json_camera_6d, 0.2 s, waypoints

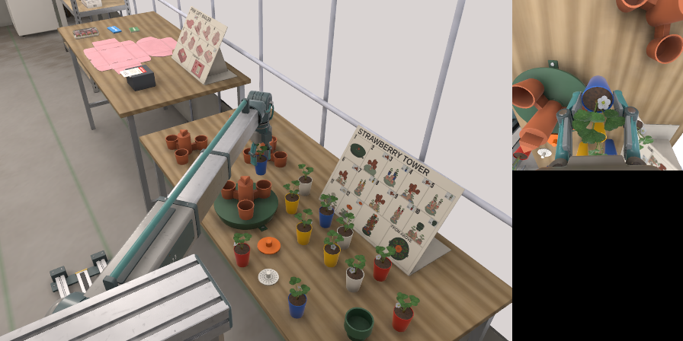R 16 -44 1588, 2 80 60, 79 -38 48, 49. Base. Camera 1729, -2 -81 -59
{"arm": {"position": [0.016, -0.044, 1.588], "rotation": [-0.608, -0.462, 0.645, 0.793, -0.376, 0.478], "gripper": 0.049}, "base": [0.000, 0.000, 0.000]}

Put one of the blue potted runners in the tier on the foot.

{"arm": {"position": [-0.038, -0.044, 1.545], "rotation": [-0.608, -0.463, 0.645, 0.794, -0.374, 0.480], "gripper": 0.045}, "base": [0.000, 0.000, 0.000]}
